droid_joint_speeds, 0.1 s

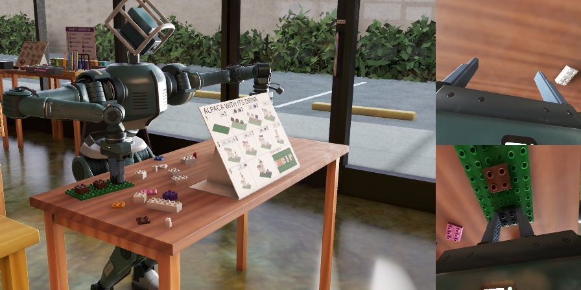R joints 110 84 -116 128 -92 84 -42, 330 -345 25, 0 0 -100, -100 7 0, 30. L joints 111 79 -100 113 98 -98 34, 380 382 116, 0 0 -100, 0 -100 0, 110. Torso joints 220. Base. Camera 1520 -1263 503, -62 74 -24, 77 64 1

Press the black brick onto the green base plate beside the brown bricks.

[0.00, 0.00, 0.00, 0.00, 0.00, 0.00, 0.00, 0.63, 0.00, 0.00, 0.00, 0.00, 0.00, 0.00, 0.00, 0.00, 0.000, 0.000, 0.000, 0.00]
